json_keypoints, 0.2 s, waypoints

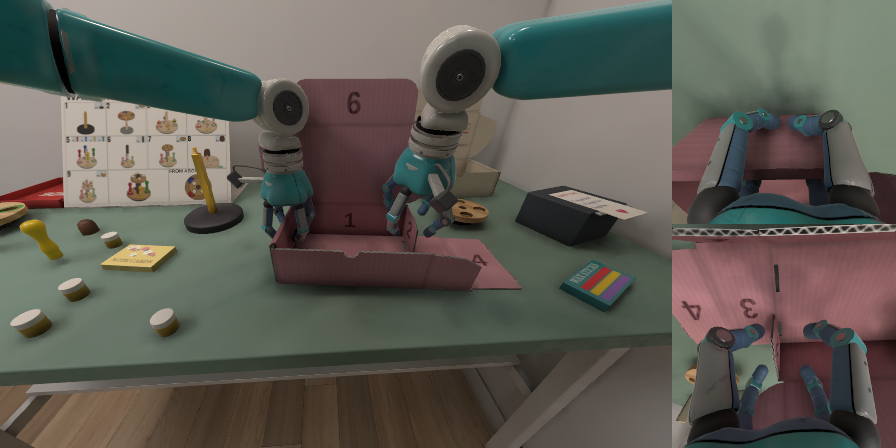R 494 -148 922, 25 -2 -97, 77 61 18, 59, tips 0 -36 123, 36 0 123, 0 36 123, -37 0 123. L 522 59 877, -1 0 -100, 81 59 -1, 13, tips 0 15 119, 15 0 119, 0 -11 116, -10 0 116. Base. Head -3 30. Camera 166 -5 1106, 86 -5 -50, -5 -100 0
{"right": {"points": [464.6, -145.7, 1038.5, 463.4, -172.6, 915.0, 524.8, -124.3, 929.5], "thumb": [0.0, -36.4, 123.0], "index": [36.4, 0.0, 123.3], "middle": [0.0, 36.4, 122.9], "ring": [-36.5, 0.0, 123.3]}, "left": {"points": [523.6, 58.7, 996.9, 535.1, 68.5, 876.7, 508.6, 49.2, 877.1], "thumb": [0.0, 14.7, 118.7], "index": [14.7, 0.0, 119.3], "middle": [0.0, -11.5, 116.2], "ring": [-10.3, 0.0, 116.3]}, "base": [0.0, 0.0, 0.000], "head": [-0.053, 0.524]}

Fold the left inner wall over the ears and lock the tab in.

{"right": {"points": [453.3, -129.9, 1058.6, 452.5, -156.9, 935.1, 508.6, -102.1, 948.4], "thumb": [0.0, -36.5, 123.0], "index": [36.9, 0.0, 122.8], "middle": [0.0, 36.5, 122.8], "ring": [-36.3, 0.0, 122.6]}, "left": {"points": [523.0, 56.7, 990.4, 529.3, 62.4, 870.3, 513.1, 50.6, 870.6], "thumb": [0.0, -5.2, 105.0], "index": [-17.1, 0.0, 93.7], "middle": [0.0, 11.2, 99.1], "ring": [12.5, 0.0, 98.6]}}
